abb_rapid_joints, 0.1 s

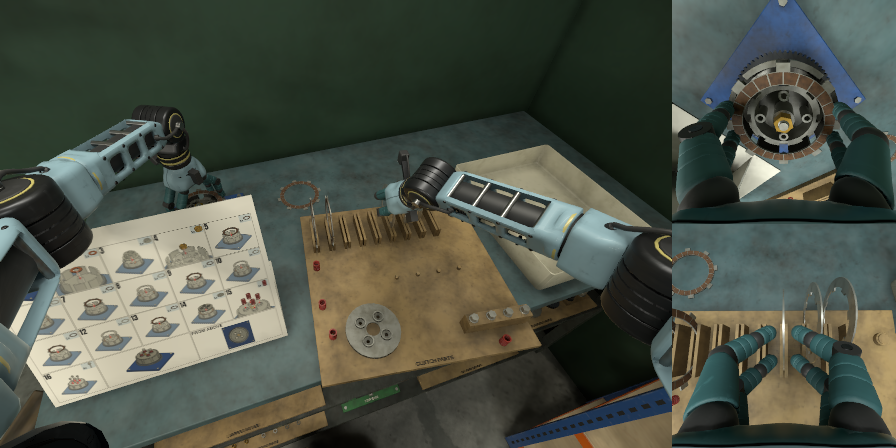R joints 76 16 -96 66 -124 47 -46, 662 -28 108, 55 20 -81, 34 -94 0, 15, tips 19 -15 131, 19 16 131, -19 15 131, -19 -16 131. L joints 73 40 -80 38 -97 79 -20, 591 431 92, 1 0 -100, 95 -31 1, 100, tips 18 57 131, 19 -59 132, -19 -59 132, -19 58 132. Torso joints 748. Base. Head 10 50. Camera 132 15 644, 64 11 -76, 17 -98 0
T_ROB_R: MoveAbsJ [76.0,16.3,-95.9,66.1,-123.7,46.8,-45.9], vmax, fine, tool0;
T_ROB_R: g_MoveTo 14.7;
T_ROB_R: Set_thumb [18.6,-15.4,130.9];
T_ROB_R: Set_index [18.6,15.5,130.9];
T_ROB_R: Set_middle [-18.6,15.3,130.8];
T_ROB_R: Set_ring [-18.6,-15.5,130.7];
T_ROB_L: MoveAbsJ [73.2,40.1,-80.1,38.5,-97.2,78.7,-20.3], vmax, fine, tool0;
T_ROB_L: g_MoveTo 99.8;
T_ROB_L: Set_thumb [18.4,57.3,131.4];
T_ROB_L: Set_index [18.6,-58.8,131.9];
T_ROB_L: Set_middle [-18.6,-58.6,131.5];
T_ROB_L: Set_ring [-18.6,57.6,131.7];
Set_torso [747.9];
Set_base [0.0,0.0,0.0];
Set_head [10.0,49.6];

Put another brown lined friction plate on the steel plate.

T_ROB_R: MoveAbsJ [76.0,16.3,-95.9,66.1,-123.8,46.8,-45.8], vmax, fine, tool0;
T_ROB_R: g_MoveTo 5.8;
T_ROB_R: Set_thumb [18.6,-11.4,130.9];
T_ROB_R: Set_index [18.6,10.6,130.9];
T_ROB_R: Set_middle [-18.6,11.3,130.9];
T_ROB_R: Set_ring [-18.6,-11.6,130.7];
T_ROB_L: g_MoveTo 86.1;
T_ROB_L: Set_thumb [18.4,56.3,131.9];
T_ROB_L: Set_index [18.6,-57.3,132.4];
T_ROB_L: Set_middle [-18.6,-56.7,132.0];
T_ROB_L: Set_ring [-18.6,56.1,132.2];
Set_base [-0.1,0.0,0.0];
